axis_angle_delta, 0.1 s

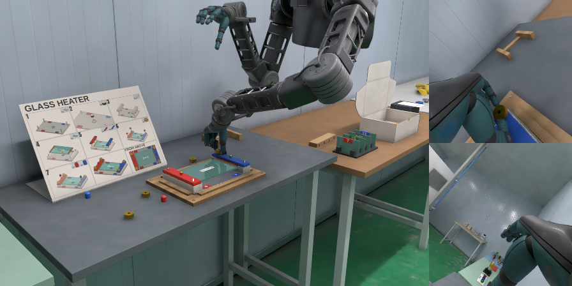R 420 42 449, 46 54 -70, 44 54 71, 96, tips 15 -12 123, 21 106 124, 4 106 125, -13 107 122. L 406 67 49, -1 1 -100, -18 98 1, 15, tips 17 -25 106, 17 -68 108, 7 -43 74, -10 -40 66. Base. Camera 746 1420 546, -22 -92 -31, -97 24 0

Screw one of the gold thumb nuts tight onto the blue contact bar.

right position: 0.0 0.0 0.0; rotation: -0.77 -0.10 -0.63 0.1
left position: -0.1 0.1 -0.1; rotation: 0.00 0.00 1.00 22.0; gripper: 1.5; thumb: 0.0 0.0 0.0; index: 0.0 0.0 0.0; middle: 0.0 0.0 0.0; ring: 0.0 0.0 0.0
base: 0.0 0.0 0.0
